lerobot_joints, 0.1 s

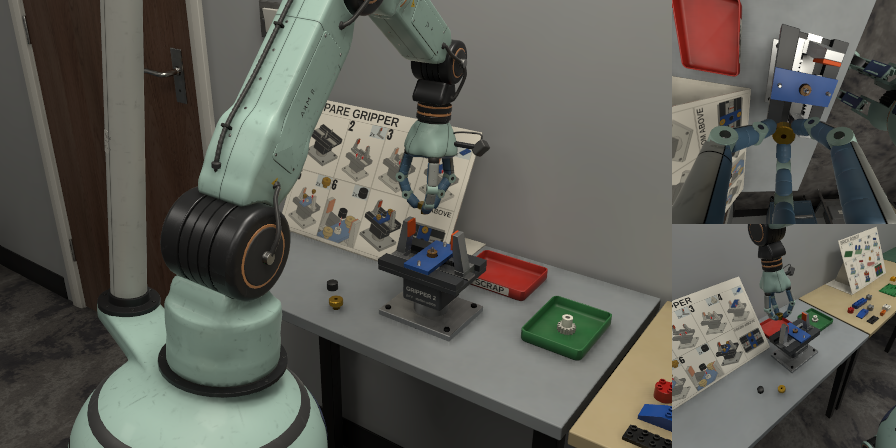R joints -22 28 93 -3 59 -156, 447 187 978, -13 -4 -99, -99 2 13, 20, tips 0 -18 146, 16 9 146, -16 9 146. Torso joints 280. Base. Camera -366 -781 1562, 48 75 -44, 83 -55 -3
{"j1.pos": -22.1, "j2.pos": 27.8, "j3.pos": 93.5, "j4.pos": -2.6, "j5.pos": 59.3, "j6.pos": -155.6, "grip.pos": 14, "thumb_x.pos": 0.0, "thumb_y.pos": -18.3, "thumb_z.pos": 146.0, "index_x.pos": 15.5, "index_y.pos": 9.3, "index_z.pos": 146.4, "middle_x.pos": -16.0, "middle_y.pos": 8.6, "middle_z.pos": 145.7, "t1.pos": 280.3, "forward.pos": 0.0, "left.pos": 0.0, "turn_left.pos": 0.0}

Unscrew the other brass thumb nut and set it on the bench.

{"j1.pos": -27.5, "j2.pos": 26.1, "j3.pos": 95.3, "j4.pos": -2.7, "j5.pos": 57.9, "j6.pos": -138.2, "grip.pos": 4, "thumb_x.pos": 0.0, "thumb_y.pos": -3.8, "thumb_z.pos": 139.0, "index_x.pos": -3.4, "index_y.pos": -1.5, "index_z.pos": 134.8, "middle_x.pos": -0.1, "middle_y.pos": -1.6, "middle_z.pos": 136.6, "t1.pos": 280.3, "forward.pos": 0.0, "left.pos": -0.1, "turn_left.pos": 0.0}
